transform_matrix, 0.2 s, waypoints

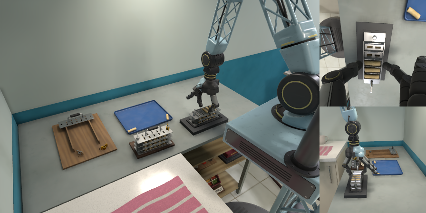R 496 -37 924, -1 0 -100, 100 -9 -1, 56, tips 0 -40 175, 30 120 161, 0 39 178, -30 122 160. Base. Camera -162 745 1590, 67 -49 -56, -58 -82 1
matrix: 0.093 0.996 -0.006 0.496 0.996 -0.093 -0.004 -0.037 -0.004 -0.006 -1.000 0.924; gripper: 0.056; thumb: 0.000 -0.040 0.175; index: 0.030 0.120 0.161; middle: 0.000 0.039 0.178; ring: -0.030 0.122 0.160
base: 0.000 0.000 0.000

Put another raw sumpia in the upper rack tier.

matrix: 0.093 0.996 -0.006 0.496 0.996 -0.093 -0.004 -0.037 -0.004 -0.006 -1.000 0.927; gripper: 0.057; thumb: 0.000 -0.041 0.175; index: 0.030 0.124 0.158; ring: -0.030 0.123 0.157
base: 0.000 0.000 0.001
